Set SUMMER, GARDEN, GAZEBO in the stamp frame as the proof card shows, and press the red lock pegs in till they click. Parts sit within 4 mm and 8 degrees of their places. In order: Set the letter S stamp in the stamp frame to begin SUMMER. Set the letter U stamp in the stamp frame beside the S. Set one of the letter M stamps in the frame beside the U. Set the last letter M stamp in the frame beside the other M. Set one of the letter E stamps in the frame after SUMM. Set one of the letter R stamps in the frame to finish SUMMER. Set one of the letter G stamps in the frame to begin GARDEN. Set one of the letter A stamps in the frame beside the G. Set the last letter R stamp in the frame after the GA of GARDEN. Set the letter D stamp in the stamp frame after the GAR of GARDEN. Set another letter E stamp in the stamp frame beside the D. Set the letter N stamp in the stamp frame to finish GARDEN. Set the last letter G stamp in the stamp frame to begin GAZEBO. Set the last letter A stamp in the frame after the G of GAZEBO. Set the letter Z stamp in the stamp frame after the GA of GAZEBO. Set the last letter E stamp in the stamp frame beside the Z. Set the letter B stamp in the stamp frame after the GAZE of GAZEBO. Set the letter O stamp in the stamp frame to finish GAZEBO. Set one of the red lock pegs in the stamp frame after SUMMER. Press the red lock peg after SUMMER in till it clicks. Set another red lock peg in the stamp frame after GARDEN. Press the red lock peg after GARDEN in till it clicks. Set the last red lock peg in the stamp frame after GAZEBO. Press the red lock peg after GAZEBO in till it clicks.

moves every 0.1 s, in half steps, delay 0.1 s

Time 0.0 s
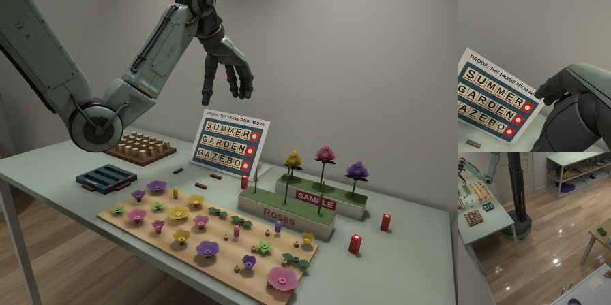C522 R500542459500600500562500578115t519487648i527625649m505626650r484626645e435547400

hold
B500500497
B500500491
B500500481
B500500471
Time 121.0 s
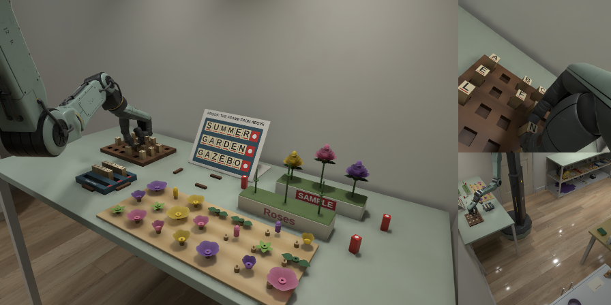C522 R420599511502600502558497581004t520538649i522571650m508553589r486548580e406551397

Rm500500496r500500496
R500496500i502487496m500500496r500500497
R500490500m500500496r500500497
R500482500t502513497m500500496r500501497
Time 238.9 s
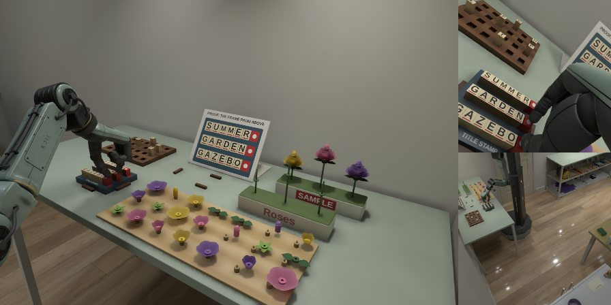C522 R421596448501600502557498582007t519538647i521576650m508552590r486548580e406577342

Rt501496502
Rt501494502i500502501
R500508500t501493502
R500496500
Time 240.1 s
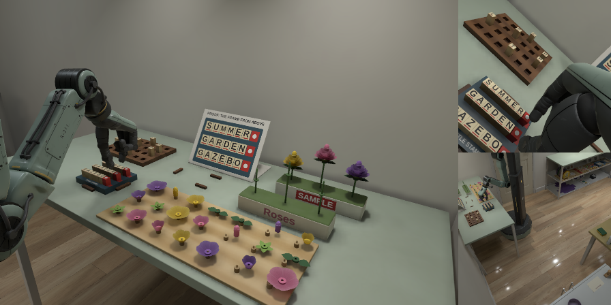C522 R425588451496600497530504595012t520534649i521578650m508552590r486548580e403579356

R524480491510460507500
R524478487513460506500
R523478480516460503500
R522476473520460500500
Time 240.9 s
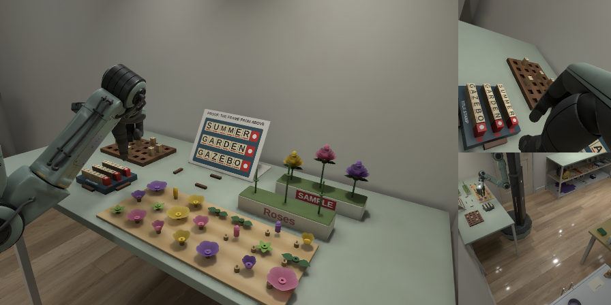C522 R434577442490598519473479594012t520534649i521578650m508552590r486548580e400580361

R507488481511484496500
R503494488505490498500
R502498496503496499500
hold
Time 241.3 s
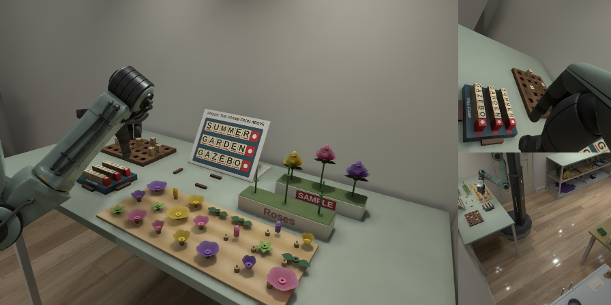C522 R436575440491597525464474590012t520534649i521578650m508552590r486548580e400580362

hold
hold
hold
hold
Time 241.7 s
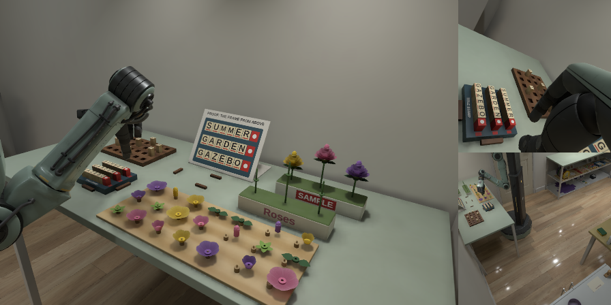C522 R436575440491597524465474590012t520534649i521578650m508552590r486548580e400580362

hold
hold
hold
hold
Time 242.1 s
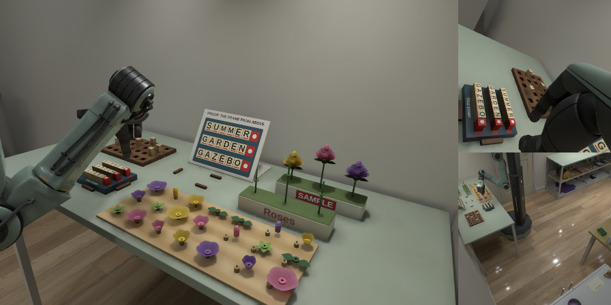C522 R436575440491597524465474590012t520534649i521578650m508552590r486548580e400580362

done
